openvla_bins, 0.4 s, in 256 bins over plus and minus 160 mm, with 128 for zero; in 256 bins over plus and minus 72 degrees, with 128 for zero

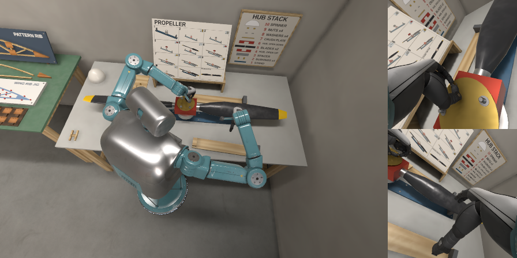R 230 -50 1068, -4 47 88, 31 -83 46, 96, tips 15 -22 118, 21 115 118, 4 117 120. L -25 -211 1281, -4 46 89, -59 70 -40, 2, tips 20 -35 107, 18 -59 108, 6 -44 63. Base. Camera 1199, 4 -47 -88

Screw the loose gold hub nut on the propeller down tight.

128 128 128 128 128 128 255 128 128 128 128 128 128 128 128 128 128 127 128 127 139 150 0 128 128 128 128 128 128 128 128 128 128 128 128
